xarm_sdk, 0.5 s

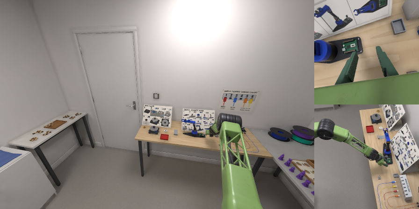R 1213 -205 59, 61 0 -79, 0 -100 0, 50. Base. Camera 30 211 970, 89 16 -42, 18 -98 0
arm.set_servo_cartesian([1213.1, -205.1, 58.7, 179.9, -37.4, -0.1])
arm.set_gripper_position(408)
base.move(0.0, 0.0, 0.0)

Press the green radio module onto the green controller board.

arm.set_servo_cartesian([1148.8, -295.5, 69.5, 179.9, -37.6, -0.1])
base.move(0.0, 0.3, 0.0)
